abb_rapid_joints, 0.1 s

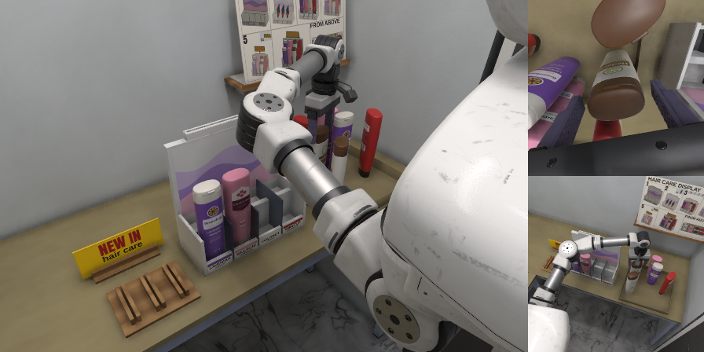R joints 8 104 91 70 76 93 95, 687 -430 215, 0 -1 -100, -11 99 -1, 80. Torso joints 688. Base. Camera 181 352 701, 56 -61 -57, -74 -68 0
MoveAbsJ [8.1,104.5,91.4,69.8,75.9,93.3,95.2], vmax, fine, tool0;
g_MoveTo 80.2;
Set_torso [687.5];
Set_base [0.0,0.0,0.0];

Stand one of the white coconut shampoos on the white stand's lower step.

MoveAbsJ [8.4,104.6,91.6,69.6,76.0,93.6,95.2], vmax, fine, tool0;
g_MoveTo 73.2;
